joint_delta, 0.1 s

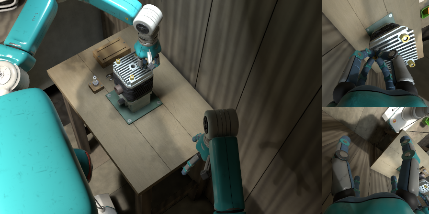R joints 88 46 -50 95 97 -113 -21, 454 -160 318, 0 0 -100, -1 100 0, 126, tips 0 -73 123, 72 0 123, 0 72 123, -72 0 123. L joints 104 65 -94 101 -71 80 -102, 472 253 238, 1 0 -100, -90 -43 0, 9, tips 0 11 122, 11 0 122, 0 -11 122, -11 0 122. Torso joints 426. Base. Camera 94 -497 1399, 26 43 -86, 89 -45 4

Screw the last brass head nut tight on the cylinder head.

R499500500501500500500500m500500500 L480501527499491515241491t500500499i499500500m500501500r501500500
